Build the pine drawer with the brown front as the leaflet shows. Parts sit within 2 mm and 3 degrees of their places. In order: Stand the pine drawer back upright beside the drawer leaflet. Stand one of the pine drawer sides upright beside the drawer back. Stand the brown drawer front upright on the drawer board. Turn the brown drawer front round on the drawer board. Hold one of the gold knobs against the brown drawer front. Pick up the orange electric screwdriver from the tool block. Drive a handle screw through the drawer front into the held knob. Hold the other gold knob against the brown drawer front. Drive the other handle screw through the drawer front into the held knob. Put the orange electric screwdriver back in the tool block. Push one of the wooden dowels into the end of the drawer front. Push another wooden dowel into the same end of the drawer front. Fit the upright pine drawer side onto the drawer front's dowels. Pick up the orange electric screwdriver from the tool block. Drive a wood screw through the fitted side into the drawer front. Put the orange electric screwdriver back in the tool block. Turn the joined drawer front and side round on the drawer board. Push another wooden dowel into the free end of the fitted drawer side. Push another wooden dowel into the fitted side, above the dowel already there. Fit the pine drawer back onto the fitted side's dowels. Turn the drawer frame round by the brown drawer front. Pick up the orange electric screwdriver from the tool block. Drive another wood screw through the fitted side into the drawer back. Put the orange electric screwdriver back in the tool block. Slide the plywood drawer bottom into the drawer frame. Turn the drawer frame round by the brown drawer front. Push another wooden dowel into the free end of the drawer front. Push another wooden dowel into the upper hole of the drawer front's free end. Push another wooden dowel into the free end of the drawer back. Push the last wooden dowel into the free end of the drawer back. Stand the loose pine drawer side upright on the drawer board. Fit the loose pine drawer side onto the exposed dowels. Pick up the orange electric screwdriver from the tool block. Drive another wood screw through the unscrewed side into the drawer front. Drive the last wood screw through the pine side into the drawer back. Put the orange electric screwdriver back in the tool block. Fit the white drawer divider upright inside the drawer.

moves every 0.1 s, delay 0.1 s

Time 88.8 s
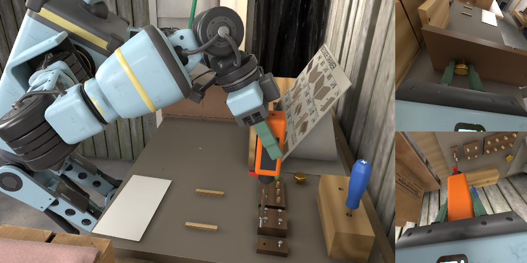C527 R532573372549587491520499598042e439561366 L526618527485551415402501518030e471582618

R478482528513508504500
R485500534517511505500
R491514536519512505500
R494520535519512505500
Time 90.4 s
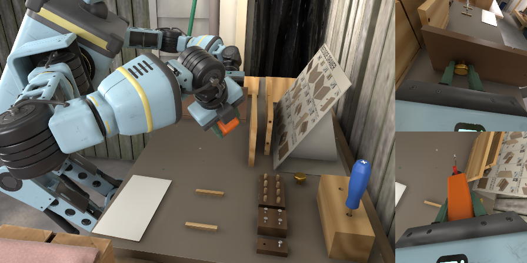C527 R518594428530580552581450531042e435565365 L526618527485551415402501518030e471582618

R495523535516509514500
R495522535516508514500
R495522534516508515500
R496522534515508515500e516501504
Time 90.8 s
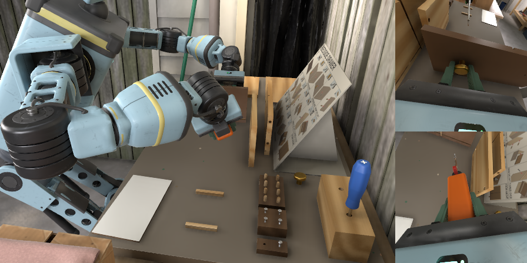C527 R517604443523571566593463508042e439566366 L526618527485551415402501518030e471582618

R496522533515508515500e517502504
R496520534516508515500e518503506
R497520534515508515500
R498518533514507513500
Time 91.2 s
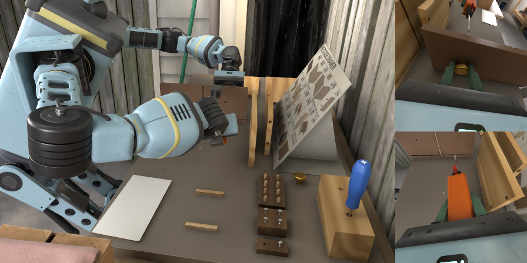C527 R515614458517559579598485490042e447567368 L526618527485551415402501518030e471582618

R500512530509505508500
R502505526504502504500
R501500516
R500499505501500500500
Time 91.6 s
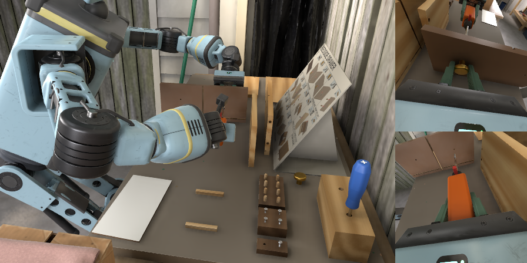C527 R516619471516550585598500481042e455570372 L526618527485551415402501518030e471582618

hold
hold
hold
R501500503501500500500
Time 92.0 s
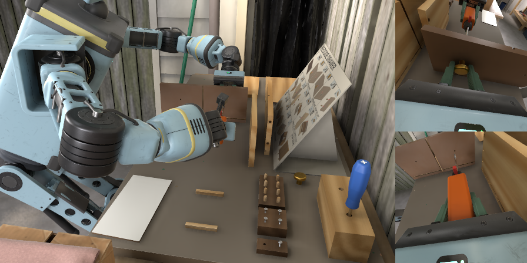C527 R516619472516549585598500481042e456570372 L526618527485551415402501518030e471582618

R502500506502500500500
R503500507503500499500
R502499505
R501499504
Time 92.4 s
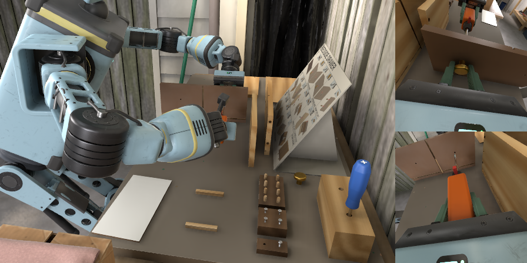C527 R517619474516548586598500481042e458571373 L526618527485551415402501518030e471582618

R501500504501500500500
hold
hold
hold
